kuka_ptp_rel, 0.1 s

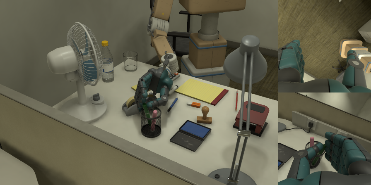R joints 17 20 70 -58 -34 154, 702 -523 125, 81 -57 -17, -51 -81 30, 5, tips 0 -19 180, 43 12 183, 14 12 183, -14 12 184, -43 12 183. L joints -57 145 42 -11 81 -132, 466 700 420, 3 0 -100, 0 -100 0, 156, tips 0 97 180, 43 -93 183, 14 -93 183, -14 -93 183, -43 -93 183. Torso joints 535. Camera 1710 -717 815, -84 14 -53, 18 98 -3

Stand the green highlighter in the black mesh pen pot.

R: PTP_REL {A1 0.07, A2 -0.07, A3 -0.39, A4 -0.46, A5 0.15, A6 0.48}
R: GRIP(0.0)
